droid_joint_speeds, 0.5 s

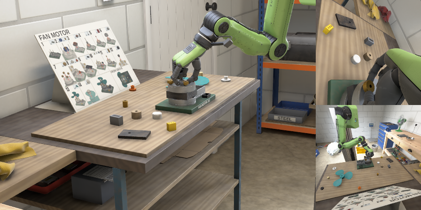R joints -9 17 128 -83 7, 409 -258 99, -1 -22 -98, 100 -5 0, 6, tips 14 32 107, 20 62 109, 7 44 69, -10 41 62. Torso joints 790. Base. Camera 1161 1063 491, -42 -86 -29, -89 45 -4

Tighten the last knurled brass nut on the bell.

[0.00, 0.00, 0.00, 0.00, 0.00, 0.87, 0.002, -0.015, 0.003, -0.004, 0.021, 0.004, 0.000, 0.000, 0.000, 0.000, 0.000, 0.000, 0.000, 0.000, 0.000, 0.000]
